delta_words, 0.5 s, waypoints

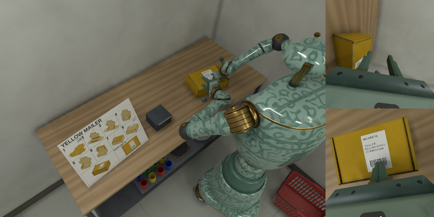R 367 1157 1113, -20 88 42, 90 0 43, 0. L 269 1078 1006, -41 27 87, -13 -96 24, 44. Base. Camera 2057, 1 80 60, 100 -1 0

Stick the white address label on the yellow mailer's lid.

R up 67 near 1 ccw 1 open 59 L up 1 near 1 tipaway 0 B500499500
